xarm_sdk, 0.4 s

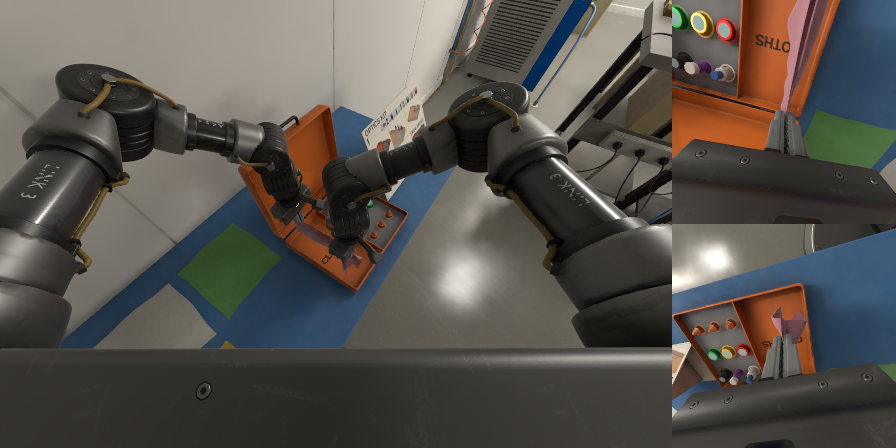R 430 -40 178, 10 -6 -99, -81 57 -12, 2. L 537 109 177, 10 -7 -99, -81 57 -13, 3. Base. Head 0 57. Camera 121 -1 802, 54 0 -84, 0 -100 0
right.set_servo_cartesian([429.9, -39.6, 177.9, -173.1, 0.4, -125.3])
right.set_gripper_position(17)
left.set_servo_cartesian([536.9, 109.5, 177.5, -172.7, 0.0, -125.4])
left.set_gripper_position(22)
base.move(0.0, 0.0, 0.0)
head.move(-0.1, 57.3)

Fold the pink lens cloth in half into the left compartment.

right.set_servo_cartesian([398.6, -18.0, 213.1, -176.8, 0.2, -125.6])
right.set_gripper_position(10)
left.set_servo_cartesian([505.7, 132.9, 212.6, -176.5, -0.2, -125.5])
left.set_gripper_position(9)
